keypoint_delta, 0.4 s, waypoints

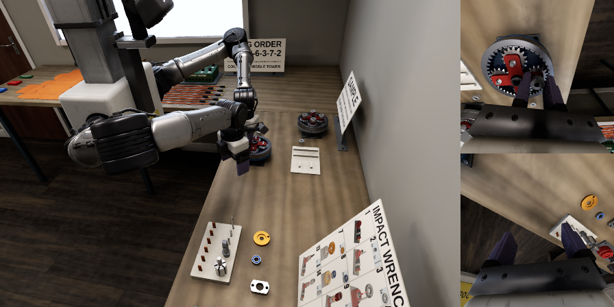R -30 546 664, 0 100 1, 54 1 -84, 79. L 13 633 921, 0 100 0, -89 0 46, 25. Base. Camera 727, -5 61 79, 100 8 0

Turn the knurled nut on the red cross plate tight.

R500500500 L500500500529500512471500489 B500500500
